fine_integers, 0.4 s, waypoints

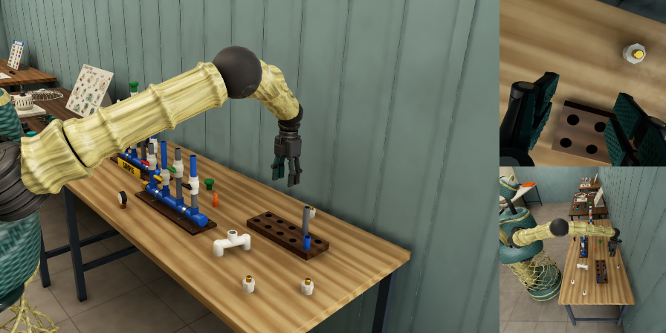R 911 -340 143, 0 0 -100, -17 -99 0, 60. Base. Camera -258 -1084 720, 74 57 -36, 62 -78 3
91105,-34007,14307,31284,-2695,-55,6036,0,0,0

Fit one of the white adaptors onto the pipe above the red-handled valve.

96473,-42262,8098,31243,-2700,84,6038,3,1,-1
